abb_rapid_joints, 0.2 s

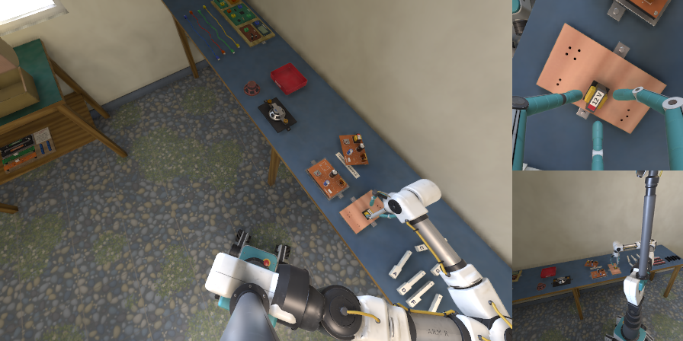R joints 84 84 -85 127 85 -86 82, 443 -417 65, 0 0 -100, 78 -63 0, 50, tips 0 -31 200, 27 16 200, -27 16 200. Torso joints 289. Base. Camera 105 8 1009, 35 13 -93, 32 -95 -1
MoveAbsJ [83.7,84.5,-84.7,127.4,85.2,-85.9,81.8], vmax, fine, tool0;
g_MoveTo 49.5;
Set_thumb [0.0,-30.9,199.8];
Set_index [27.3,15.7,199.9];
Set_middle [-26.9,15.6,199.7];
Set_torso [289.0];
Set_base [0.0,0.0,0.0];

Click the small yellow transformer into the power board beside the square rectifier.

MoveAbsJ [83.1,84.3,-85.1,127.3,84.5,-85.1,81.9], vmax, fine, tool0;
g_MoveTo 49.7;
Set_thumb [0.0,-31.0,199.8];
Set_index [27.4,15.8,199.8];
Set_middle [-27.4,16.1,199.6];
Set_base [0.2,0.1,0.0];
